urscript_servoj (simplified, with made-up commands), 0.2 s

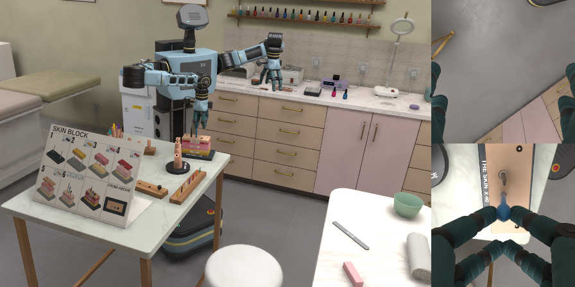R joints 104 49 -102 130 97 -84 -51, 348 -132 164, -2 0 -100, -64 77 1, 8, tips 19 -12 131, 19 13 131, -19 6 128, -19 -6 128. L joints 124 56 -98 106 -67 104 -144, 424 237 328, 0 0 -100, -97 26 0, 112, tips 19 66 131, 19 -66 131, -19 -66 131, -19 66 131. Torso joints 685. Base. Camera 1664 -1105 809, -71 57 -41, 62 79 4
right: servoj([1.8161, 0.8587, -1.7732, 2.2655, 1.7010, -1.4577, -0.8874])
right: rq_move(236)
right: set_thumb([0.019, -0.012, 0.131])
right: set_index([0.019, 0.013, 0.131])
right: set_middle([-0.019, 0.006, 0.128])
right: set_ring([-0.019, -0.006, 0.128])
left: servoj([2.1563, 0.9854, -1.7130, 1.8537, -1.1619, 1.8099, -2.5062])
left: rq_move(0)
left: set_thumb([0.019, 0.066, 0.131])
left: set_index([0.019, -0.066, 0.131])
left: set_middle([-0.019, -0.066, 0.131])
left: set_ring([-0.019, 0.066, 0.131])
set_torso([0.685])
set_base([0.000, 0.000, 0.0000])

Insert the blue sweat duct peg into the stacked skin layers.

right: servoj([1.8015, 0.8596, -1.7850, 2.2683, 1.6772, -1.4436, -0.8832])
right: rq_move(255)
right: set_thumb([0.019, -0.001, 0.127])
right: set_index([0.019, -0.005, 0.123])
right: set_middle([-0.019, -0.002, 0.124])
right: set_ring([-0.019, 0.002, 0.124])
